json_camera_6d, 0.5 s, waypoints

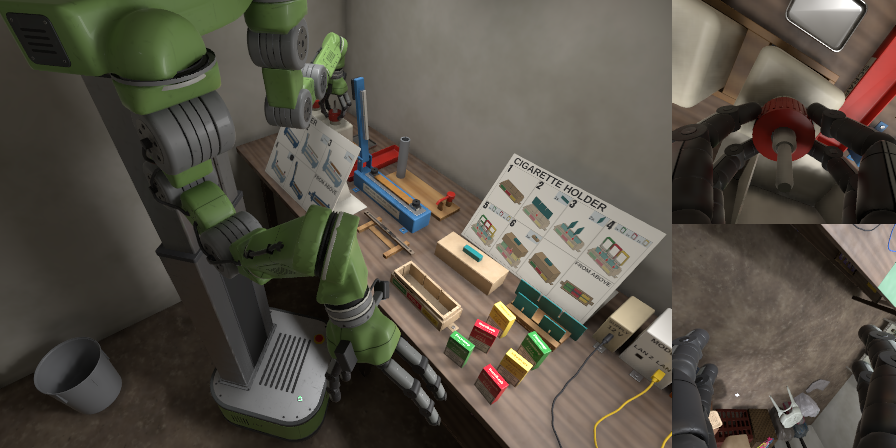R 68 238 528, 31 86 41, 84 -5 -54, 126, tips 18 -74 147, 18 74 147, -18 74 147, -18 -74 147. L -3 -438 1481, 1 72 69, 89 31 -34, 39, tips 19 27 147, 18 -28 147, -18 -27 147, -18 27 146. Base. Camera 898, -1 -72 -69
{"right": {"position": [0.068, 0.238, 0.528], "rotation": [0.439, -0.510, 0.740, 0.842, -0.053, -0.536], "gripper": 0.126, "thumb": [0.018, -0.074, 0.147], "index": [0.018, 0.074, 0.147], "middle": [-0.018, 0.074, 0.147], "ring": [-0.018, -0.074, 0.147]}, "left": {"position": [-0.003, -0.438, 1.481], "rotation": [0.461, -0.616, 0.638, 0.887, 0.313, -0.338], "gripper": 0.039, "thumb": [0.019, 0.027, 0.147], "index": [0.018, -0.028, 0.147], "middle": [-0.018, -0.027, 0.147], "ring": [-0.018, 0.027, 0.146]}, "base": [0.000, 0.000, 0.000]}

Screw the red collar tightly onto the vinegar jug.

{"right": {"position": [0.068, 0.238, 0.528], "rotation": [0.439, -0.511, 0.739, 0.842, -0.053, -0.536], "gripper": 0.126, "thumb": [0.018, -0.074, 0.147], "index": [0.018, 0.074, 0.147], "middle": [-0.018, 0.074, 0.147], "ring": [-0.018, -0.074, 0.147]}, "left": {"position": [-0.003, -0.438, 1.481], "rotation": [-0.424, -0.622, 0.659, 0.906, -0.299, 0.300], "gripper": 0.051, "thumb": [0.019, 0.033, 0.147], "index": [0.018, -0.034, 0.147], "middle": [-0.018, -0.034, 0.147], "ring": [-0.018, 0.033, 0.146]}, "base": [0.000, 0.000, 0.000]}
